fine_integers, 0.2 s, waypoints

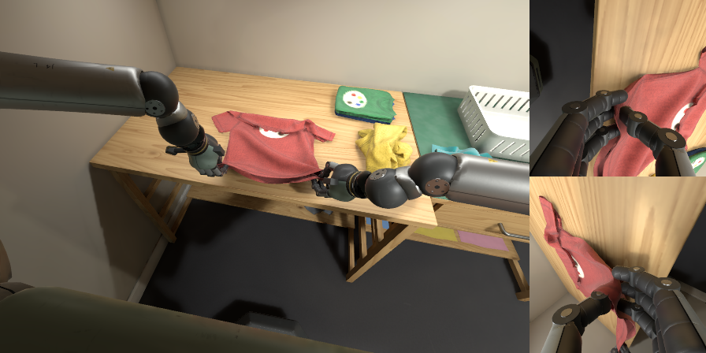R 548 -81 77, 58 40 -72, -77 -4 -64, 0, tips 0 -5 143, 23 3 144, 0 10 147, -23 4 144. L 540 226 85, 37 -8 -93, 93 4 37, 0, tips 0 9 144, 23 2 144, 0 -8 148, -23 1 144. Base. Head 10 52. Camera 129 13 600, 60 11 -79, 17 -99 0
54813,-8124,7660,-18353,15217,-2644,0,0,-525,14255,2303,291,14380,0,994,14683,-2303,392,14436,53959,22584,8494,19578,20026,2952,0,0,948,14410,2303,191,14408,0,-776,14801,-2303,127,14395,0,0,0,1729,9063

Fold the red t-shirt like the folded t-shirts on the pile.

54825,-8024,10065,-18363,15428,-2660,0,0,76,13961,2303,285,14372,0,185,14376,-2303,454,14435,54238,23217,11506,19296,19347,3239,0,0,-12,13960,2303,169,14433,0,300,14381,-2303,171,14409,-1,1,2,1723,9064
